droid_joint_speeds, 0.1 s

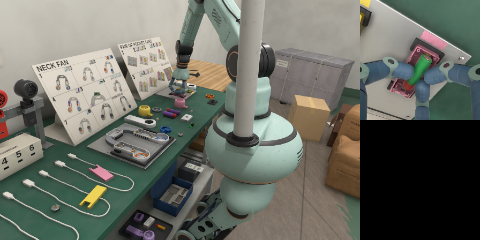R joints 38 45 95 9 33 -139, 405 -336 825, 2 0 -100, -7 100 -1, 12, tips 0 -17 132, 9 9 129, -8 9 130. Torso joints 289. Base. Camera -217 847 1315, 41 -80 -44, -87 -49 8

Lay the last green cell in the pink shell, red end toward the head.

[0.00, 0.03, -0.01, 0.00, -0.02, 0.04, 1.00, 0.000, 0.000, 0.000, 0.000, 0.000, 0.000, 0.000, 0.000, 0.000, 0.000, 0.000, 0.000, 0.00]
